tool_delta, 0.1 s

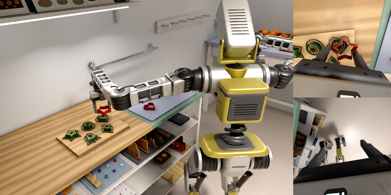R 594 521 1258, 0 100 0, 100 0 3, 110. L -262 647 1100, 0 100 0, 89 0 46, 69. Base. Camera 722, -1 47 88, 100 3 0

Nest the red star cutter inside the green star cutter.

R500500500 L479448500500500500494 B500500500
